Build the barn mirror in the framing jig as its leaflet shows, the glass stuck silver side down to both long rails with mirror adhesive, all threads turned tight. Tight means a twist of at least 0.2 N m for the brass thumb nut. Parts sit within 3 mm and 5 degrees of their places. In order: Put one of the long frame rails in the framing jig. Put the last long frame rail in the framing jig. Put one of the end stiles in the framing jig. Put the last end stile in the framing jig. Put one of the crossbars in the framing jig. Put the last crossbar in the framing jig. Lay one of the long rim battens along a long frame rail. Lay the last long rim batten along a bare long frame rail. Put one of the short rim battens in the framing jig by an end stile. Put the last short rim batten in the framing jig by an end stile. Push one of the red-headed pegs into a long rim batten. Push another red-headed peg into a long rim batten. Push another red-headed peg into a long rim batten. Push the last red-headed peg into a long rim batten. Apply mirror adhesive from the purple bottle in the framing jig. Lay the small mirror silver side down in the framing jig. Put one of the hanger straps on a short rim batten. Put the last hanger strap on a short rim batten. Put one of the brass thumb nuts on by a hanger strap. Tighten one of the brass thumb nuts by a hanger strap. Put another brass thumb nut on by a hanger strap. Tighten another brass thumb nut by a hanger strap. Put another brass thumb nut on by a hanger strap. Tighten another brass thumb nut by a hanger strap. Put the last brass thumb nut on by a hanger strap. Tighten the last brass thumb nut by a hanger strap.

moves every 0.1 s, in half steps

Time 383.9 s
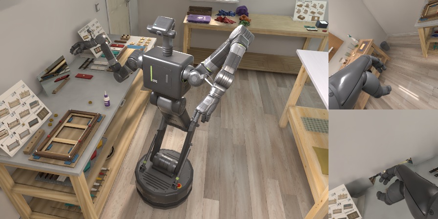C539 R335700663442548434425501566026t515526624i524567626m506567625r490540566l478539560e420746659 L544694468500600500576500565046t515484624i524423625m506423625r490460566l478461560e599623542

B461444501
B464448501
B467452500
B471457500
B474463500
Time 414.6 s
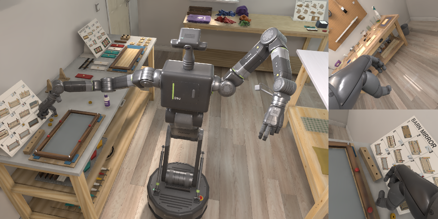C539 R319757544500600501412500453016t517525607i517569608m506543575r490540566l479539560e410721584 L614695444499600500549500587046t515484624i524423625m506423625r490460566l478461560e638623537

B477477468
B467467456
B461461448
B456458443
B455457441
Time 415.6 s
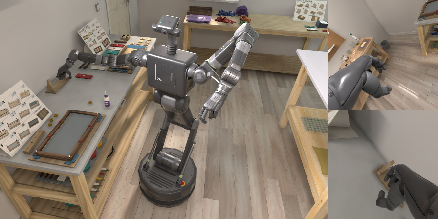C539 R309758662500600500401500485016t517525607i517569608m506543575r490540566l479539560e409721668 L554694471500600500575500566046t515484624i524423625m506423625r490460566l478461560e608623548

B495493492
B496489489
B491479477
B485467465
B480457456
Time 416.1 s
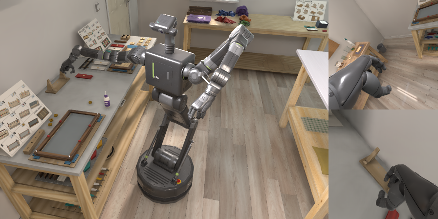C539 R309756685500600501400500493016t517525607i517569608m506543575r490540566l479539560e409721684 L538695475499600501580500560046t515484624i524423625m506423625r490460566l478461560e599623551

B477451449
B475448445
B475448445
B476450447
B479455452
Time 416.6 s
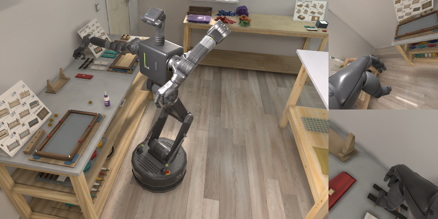C539 R316758751500600500401500513016t517525607i517569608m506543575r490540566l479539560e414721728 L499694500500600500590500543046t515484624i524423625m506423625r490460566l478461560e574623560

B483463460
B487473471
B493485484
hold
hold
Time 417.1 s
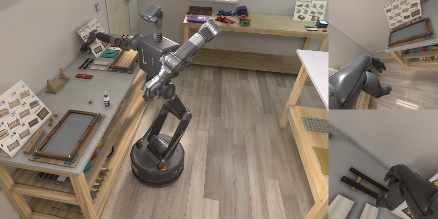C539 R322758775500600500402500520016t517525607i517569608m506543575r490540566l479539560e419722748 L487694511500600500593500536046t515484624i524423625m506423625r490460566l478461560e563623565

hold
hold
hold
hold
hold
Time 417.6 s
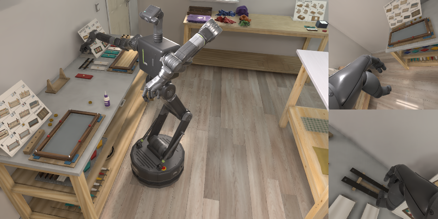C539 R322758774500600500402500520016t517525607i517569608m506543575r490540566l479539560e419721747 L487694511500600500593500536046t515484624i524423625m506423625r490460566l478461560e564623566

hold
hold
hold
R503514499
R506532501
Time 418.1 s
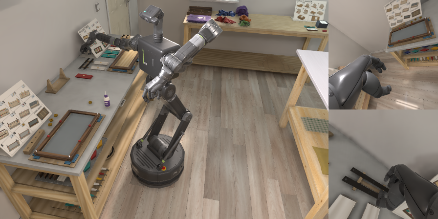C539 R322759774500600500402500520016t517525607i517569608m506543575r490540566l479539560e419722747 L487694510500600500593500536046t515484624i524423625m506423625r490460566l478461560e564623566

R506540501
R503536499
R500522496
R500506496
hold
